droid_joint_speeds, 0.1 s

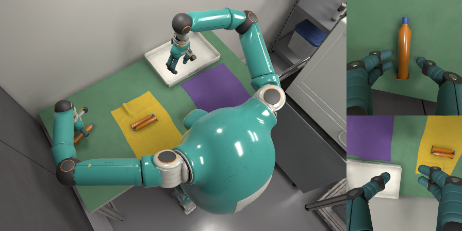R joints 109 47 -59 102 112 -106 -16, 379 -60 311, 0 0 -100, -17 99 0, 49, tips 0 -34 145, 12 33 147, -12 33 147. L joints 70 79 -70 85 -86 77 -144, 482 436 43, 0 0 -100, -97 -26 0, 42, tips 0 30 145, 12 -29 146, -12 -29 147. Torso joints 481. Base. Camera -161 372 1201, 36 -27 -89, -57 -82 2

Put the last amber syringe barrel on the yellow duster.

[-0.20, -0.12, -0.24, -0.09, -0.37, 0.27, -1.26, 0.60, 0.000, 0.000, 0.000, 0.000, 0.000, 0.000, 0.000, 0.000, 0.000, -0.07, -0.05, -0.03, -0.04, -0.05, -0.13, 0.00, 0.74, 0.000, -0.012, 0.000, 0.000, 0.013, 0.000, 0.000, 0.014, 0.000, -0.009, 0.000, 0.000, 0.00]
